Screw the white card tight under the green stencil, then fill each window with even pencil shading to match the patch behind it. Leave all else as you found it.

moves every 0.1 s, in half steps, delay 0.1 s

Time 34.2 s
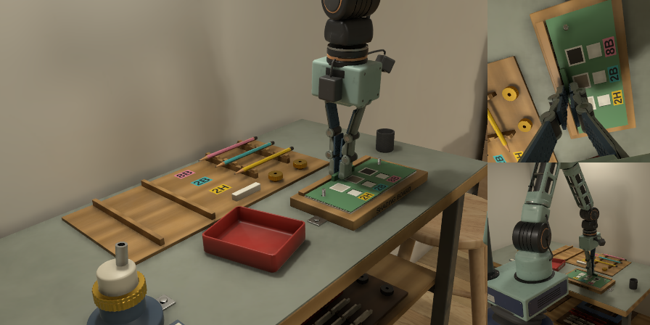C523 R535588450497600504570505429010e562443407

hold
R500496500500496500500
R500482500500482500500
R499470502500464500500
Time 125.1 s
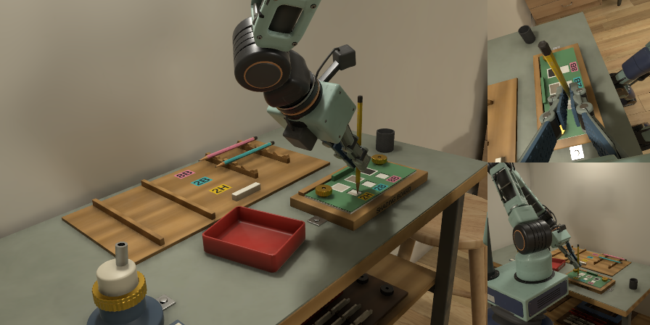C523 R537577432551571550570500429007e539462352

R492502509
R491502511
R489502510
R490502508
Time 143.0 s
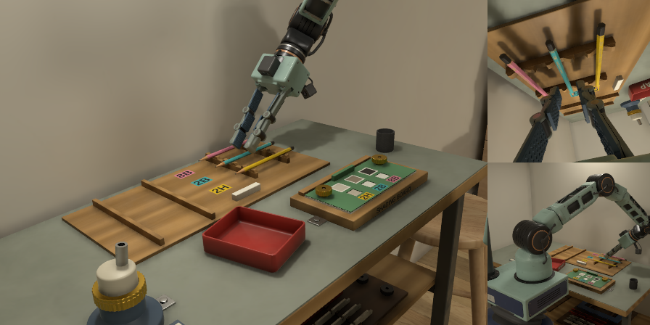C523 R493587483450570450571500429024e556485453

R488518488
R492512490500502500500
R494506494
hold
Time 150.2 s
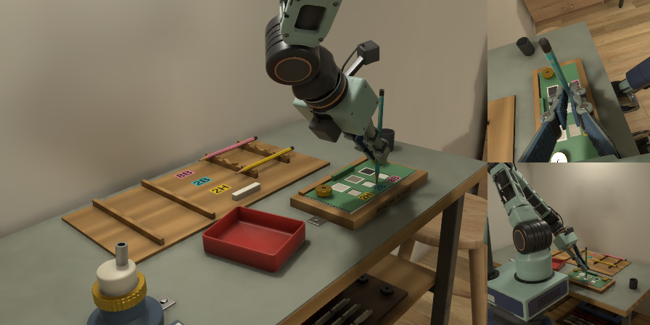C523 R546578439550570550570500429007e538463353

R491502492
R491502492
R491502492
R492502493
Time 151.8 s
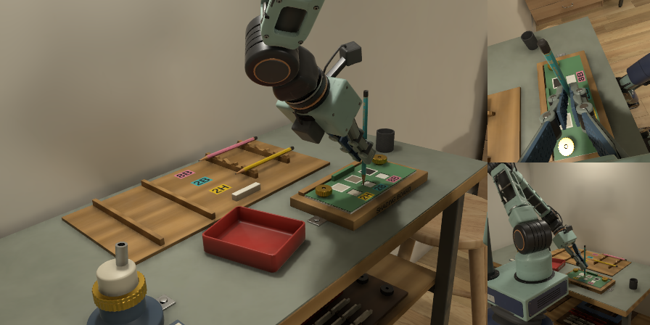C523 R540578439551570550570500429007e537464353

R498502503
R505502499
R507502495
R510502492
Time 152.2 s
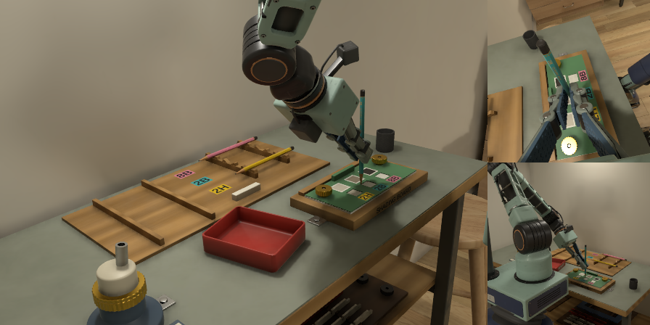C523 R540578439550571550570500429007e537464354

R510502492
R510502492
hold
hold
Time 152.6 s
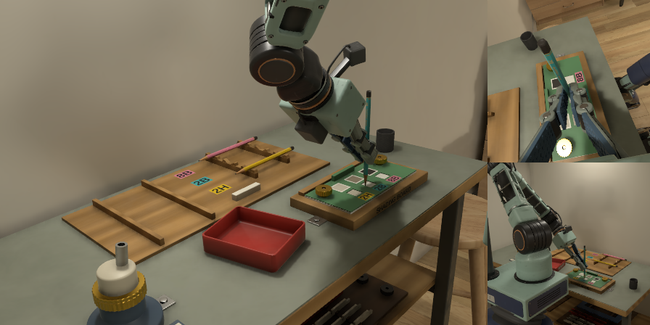C523 R541578438550571550570501429007e538464352

hold
R505502496
R510502492
R511502490
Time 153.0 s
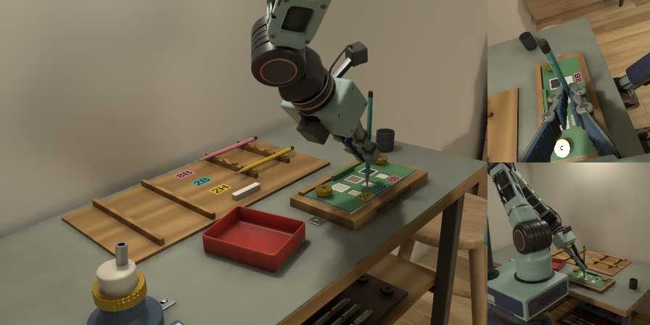C523 R542578437550571550570500429007e538463352

R507502492
R503502499
R497502505
R495502509
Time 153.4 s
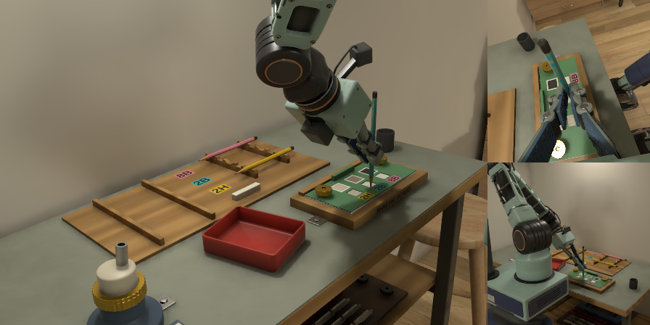C523 R543578436550571550570500429007e539463351

R492502509
R490502508
R490502508
R490502508
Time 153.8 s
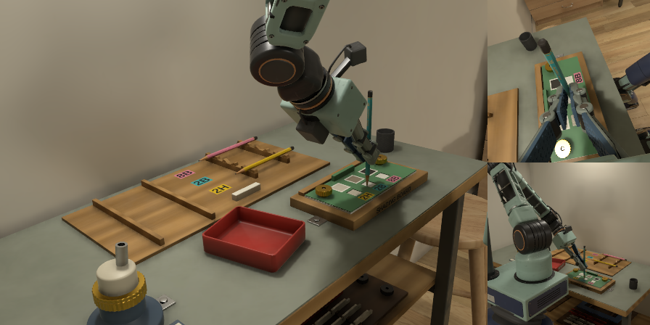C523 R542578438551570550570500429007e538464353

R491502511
R491502511
R493502508
R499502502
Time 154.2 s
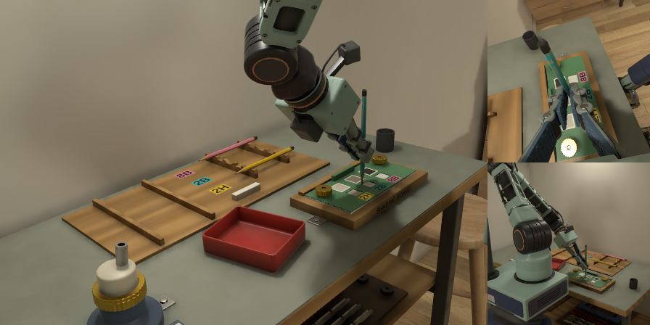C523 R540578440551571550570500429007e536464354

R504502498
R507502495
R510502492
R508502491
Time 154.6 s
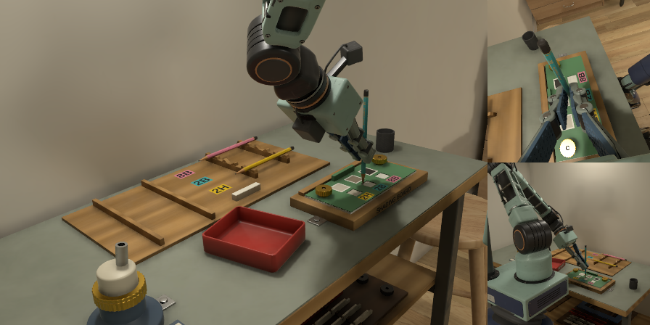C523 R541578439550571550570500429007e537464353

R508502491
R510502492
R510502492
R511502490
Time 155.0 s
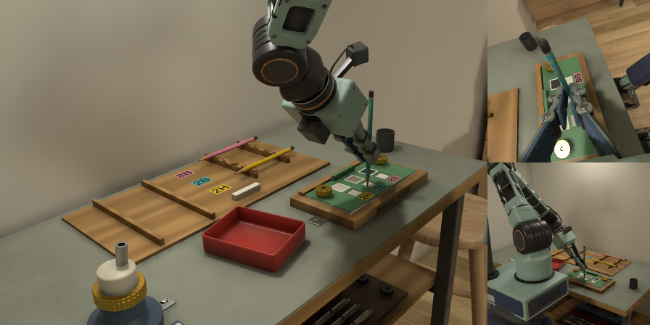C523 R542578438550571550570501429007e538463352

R510502492
R503502499
R499502506
R495502509
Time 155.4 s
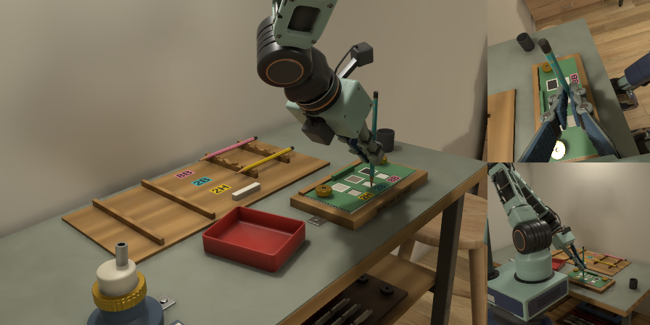C523 R543578437550571550570500429007e539463351

R492502509
R489502510
R489502510
R490502508
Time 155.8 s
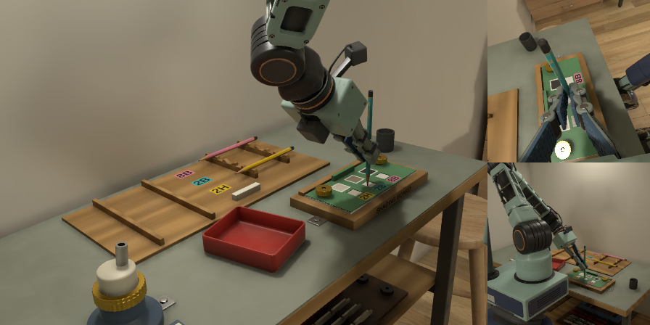C523 R542578438551570550570500429007e538464353

R492502509
R492502509
R492502509
R498502503
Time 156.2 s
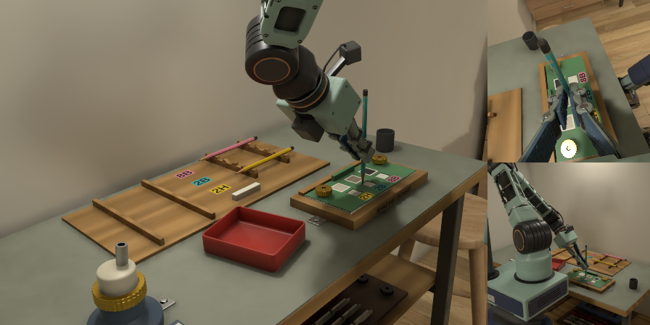C523 R540578440551571550570500429007e536464354

R504502498
R507502495
R510502492
R510502492
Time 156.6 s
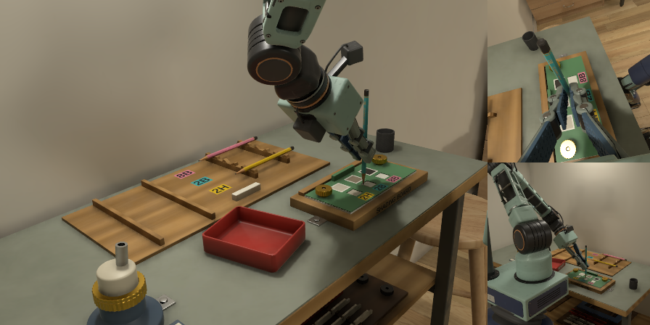C523 R541578440550571550570500429007e537464353

R510502492
hold
R504502498
hold
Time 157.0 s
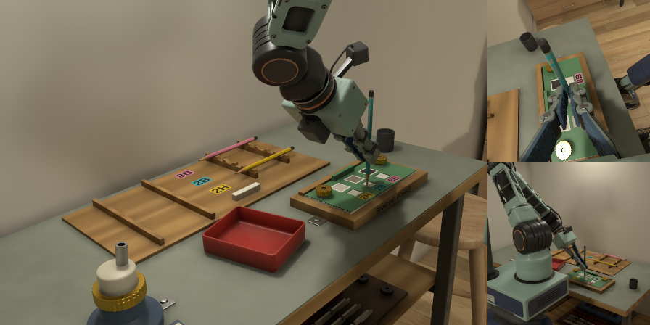C523 R542578438550571550570501429007e538464352

hold
R505502496
R510502492
R511502490
R510502492
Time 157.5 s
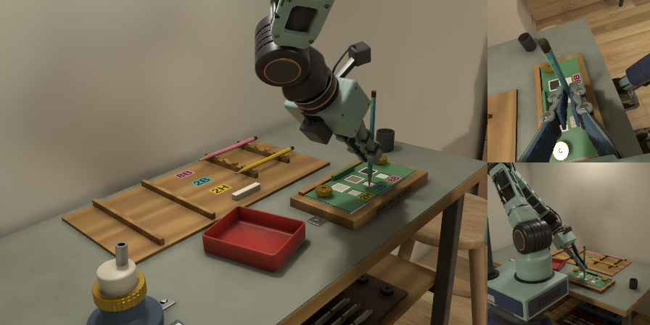C523 R543578437550571550570501429007e538463352

R503502499
R499502506
R495502509
R492502509
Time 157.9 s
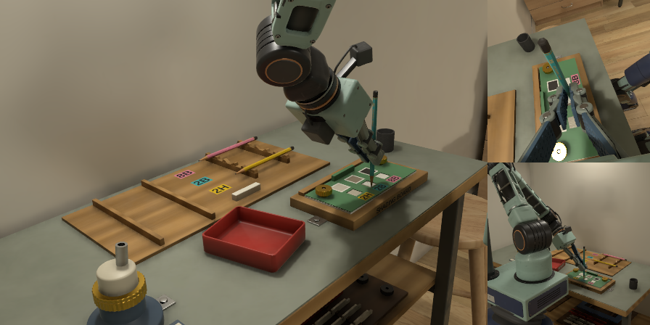C523 R543578437551571550570500429007e538463352

R490502508
R490502508
R490502508
R491502511
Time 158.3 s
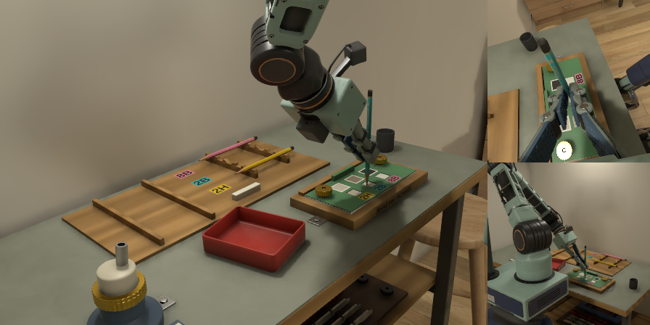C523 R542578439551570550570500429007e537464353

R491502511
R492502509
R499502502
R504502498
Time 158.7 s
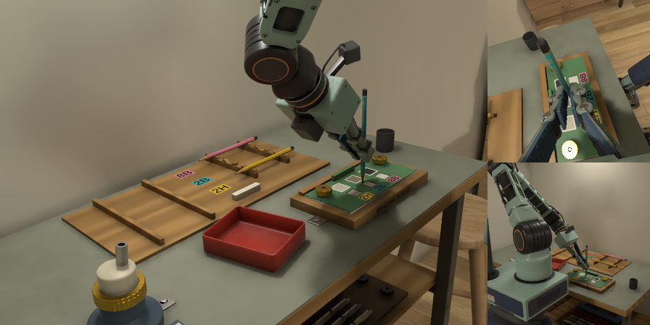C523 R540578440551570549570499429007e536465354

R507502495
R510502492
R510502492
R511502490
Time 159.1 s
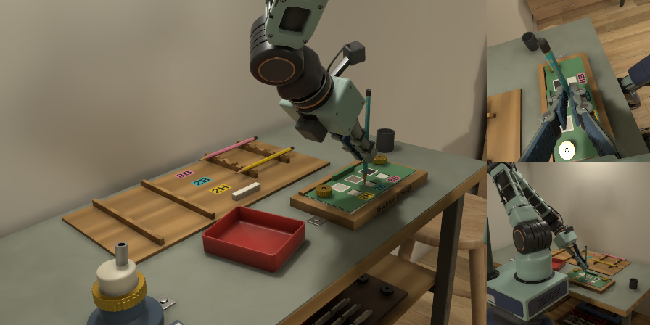C523 R542578439550571550571501429007e537464353

R511502490
R511502490
R510502492
R508502493
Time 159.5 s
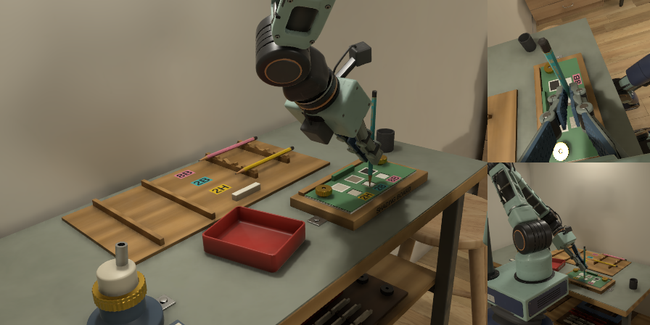C523 R543578437550570550571501429007e538463352

R505502499
R500502504
R495502509
R491502511
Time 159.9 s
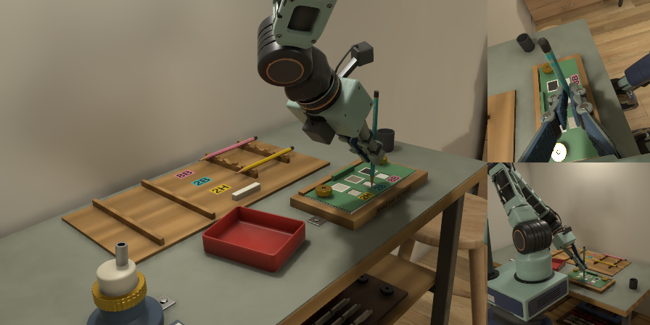C523 R544578437550571550570500429007e539463352

R492502509
R492502509
R492502509
R491502511
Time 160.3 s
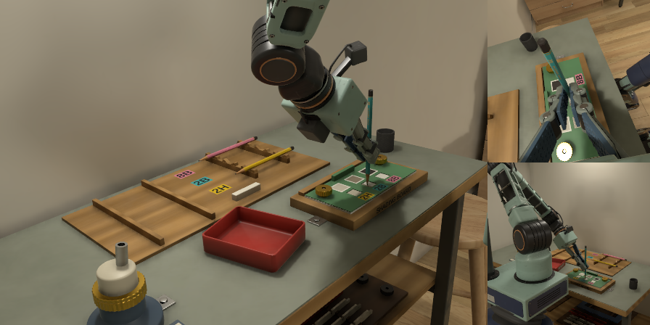C523 R542578439551571550570500429007e537464353

R491502511
R492502509
R499502502
R504502498
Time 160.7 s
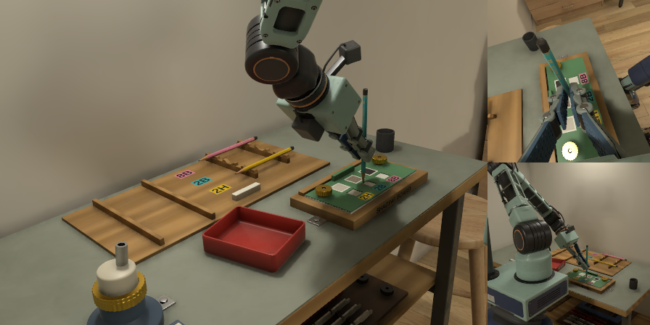C523 R541578441551570549570499429007e536465354

R507502495
R510502492
R511502490
R510502492
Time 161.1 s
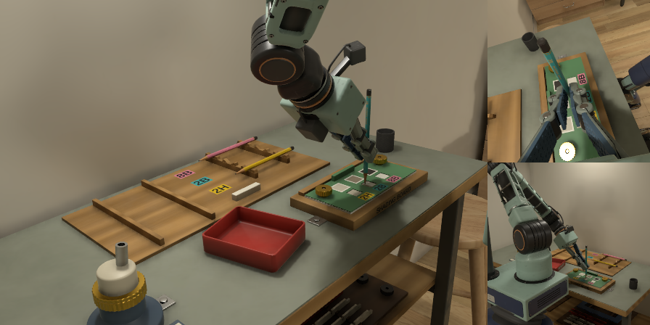C523 R542578440550571550571501429007e537464353

R507502495
R504502498
hold
hold
R505502496
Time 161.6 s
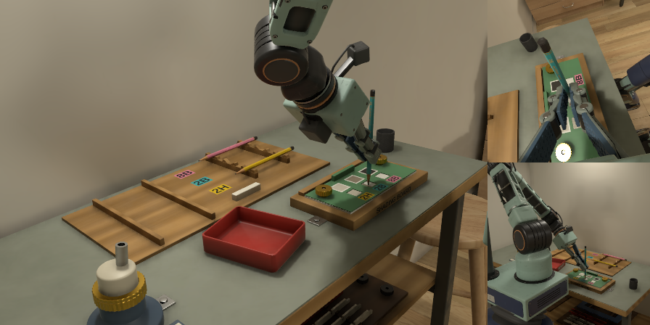C523 R543578439550570550570501429007e538464352

R508502493
R511502490
R510502492
R504502498
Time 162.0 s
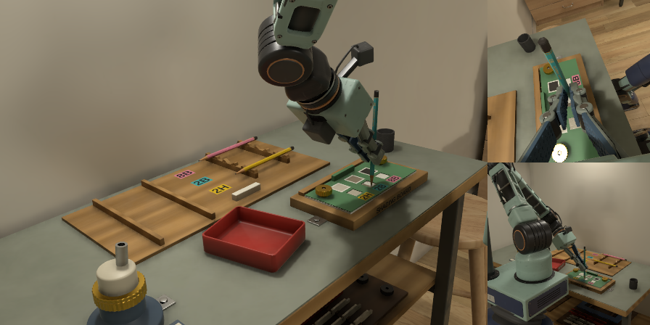C523 R544578437550571550571501429007e538463351

R499502506
R494502510
R492502509
R492502509
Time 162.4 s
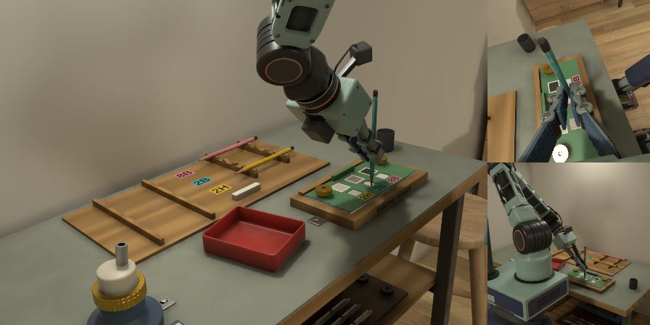C523 R544578438551571550570500429007e538463352

R492502509
R491502511
R491502511
R490502508
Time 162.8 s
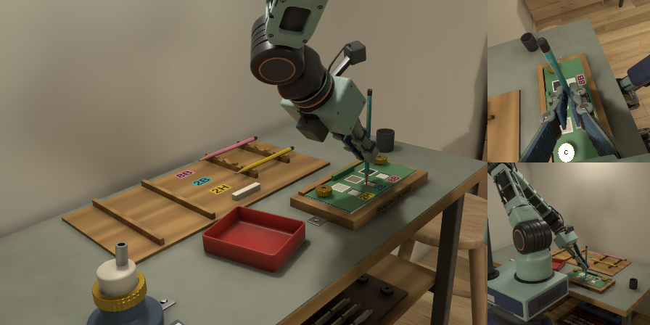C523 R542578440551571550570500429007e537464353

R492502507
R498502503
R505502499
R507502495
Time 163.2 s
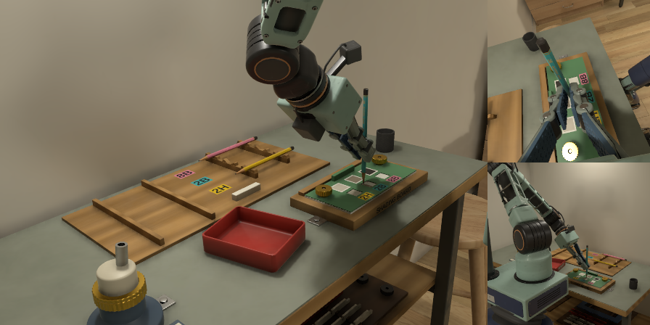C523 R541578441551571550570500429007e536465354

R511502493
R510502492e505492503
R510502492
R510502492
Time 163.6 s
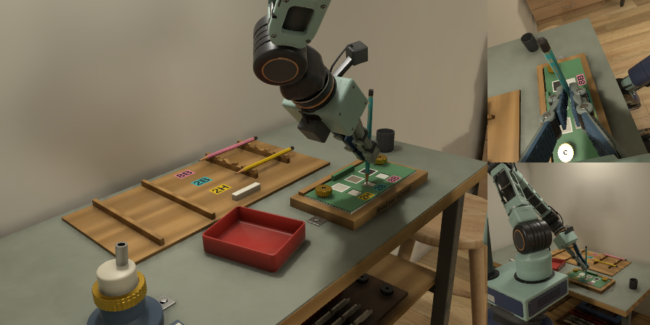C523 R542578439550570550571501429007e537464353

R511502490
R511502490
R510502492
R504502500
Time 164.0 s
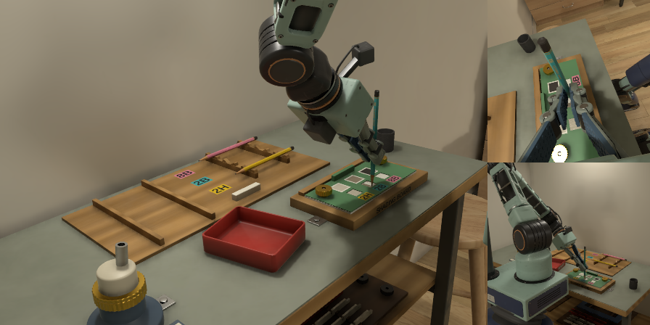C523 R544578438550571550571501429007e539463352

R499502506
R495502509
R492502509
R490502508
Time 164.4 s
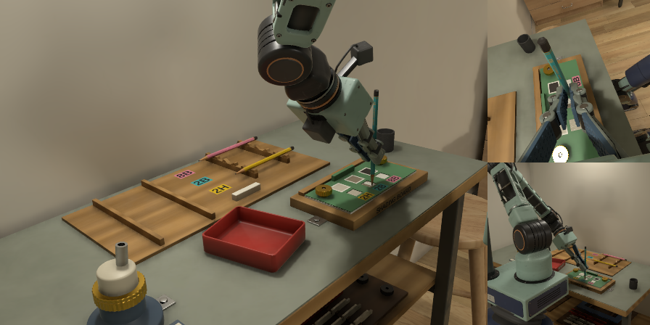C523 R544578439551571550570500429007e538463353

R490502508
R490502508
R492502509
R491502511
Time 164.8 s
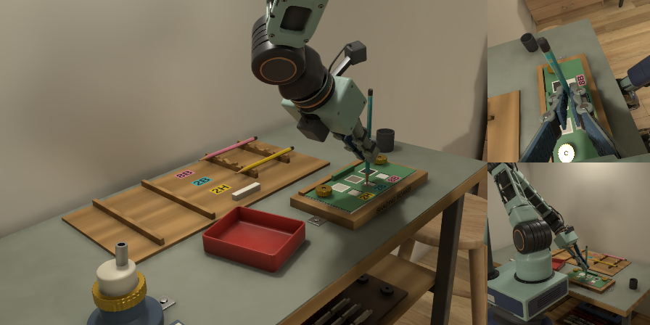C523 R542578440551571550570500429007e537464354

R492502509
R498502503
R504502498
R507502495
